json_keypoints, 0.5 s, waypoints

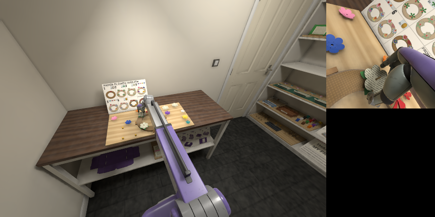R 829 31 60, -2 1 -100, 92 40 -1, 40, tips 15 6 122, 15 87 123, 7 36 86, -8 31 77, -18 32 69. Base. Camera 36 138 735, 72 -30 -62, -38 -92 0
{"arm": {"points": [830.9, 29.1, 180.2, 801.0, 18.5, 60.6, 856.1, 42.7, 59.8], "thumb": [15.1, 6.4, 122.3], "index": [15.4, 87.3, 122.5], "middle": [6.5, 35.9, 85.9], "ring": [-8.4, 30.9, 77.5], "little": [-17.9, 32.0, 69.3]}, "base": [0.0, 0.0, 0.000]}

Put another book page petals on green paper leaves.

{"arm": {"points": [833.7, -2.0, 211.3, 805.1, -13.3, 91.5, 859.3, 11.1, 91.1], "thumb": [15.0, 7.8, 122.3], "index": [15.4, 87.8, 122.8], "middle": [6.5, 36.0, 86.2], "ring": [-9.2, 31.6, 77.7], "little": [-17.5, 32.3, 69.7]}, "base": [-0.1, -0.1, 0.000]}
